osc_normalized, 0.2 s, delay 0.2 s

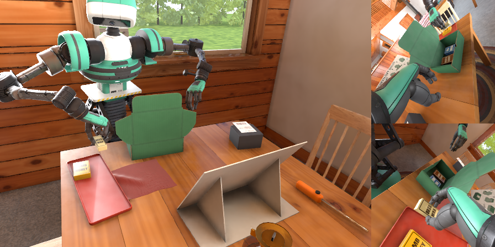R 413 -259 106, 2 -3 -100, 12 99 -3, 29, tips 15 24 124, 23 68 125, 6 68 125, -10 43 56, -22 42 51. L 438 211 144, 22 -11 -97, -33 93 -18, 31, tips 15 -24 125, 23 -70 125, 7 -70 125, -10 -40 66, -21 -39 60. Base. Camera 1284 -562 607, -68 59 -44, 64 77 4

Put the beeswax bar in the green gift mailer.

[-0.008, 0.243, 0.029, -0.005, -0.022, -0.069, 0.69, 0.000, 0.000, 0.000, 0.000, 0.000, 0.000, 0.000, 0.000, 0.000, 0.000, 0.000, 0.000, 0.000, 0.000, 0.000, 0.000, 0.000, 0.000, 0.000, 0.000, 0.000, 0.35, 0.000, 0.000, 0.000, 0.000, 0.000, 0.000, 0.000, 0.000, 0.000, 0.000, 0.000, 0.000, 0.000, 0.000, 0.000, 0.000, 0.000, 0.000]
